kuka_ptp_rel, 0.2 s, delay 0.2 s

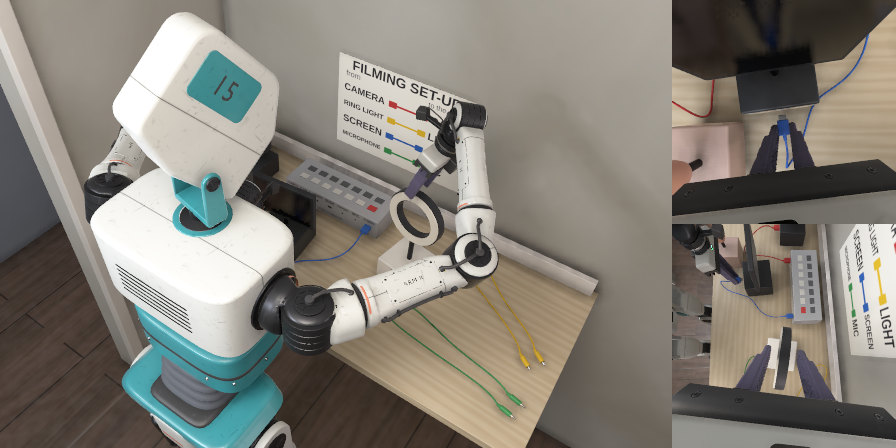R joints 90 35 -66 71 -85 98 -42, 574 -175 1103, 6 33 -94, 98 -18 0, 48. L joints 75 42 -104 123 -127 77 94, 387 154 832, 23 2 -97, 9 -100 0, 20. Torso joints 406. Base. Camera -405 -581 2049, 58 38 -72, 56 -82 2

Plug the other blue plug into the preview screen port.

R: PTP_REL {A1 0.01, A2 -0.28, A3 -0.08, A4 -0.52, A5 -0.07, A6 0.00, A7 -0.24}
L: PTP_REL {A1 -0.09, A2 -0.26, A3 0.19, A4 -1.84, A5 0.51, A6 -0.84, A7 -1.40}
L: GRIP(10.7)
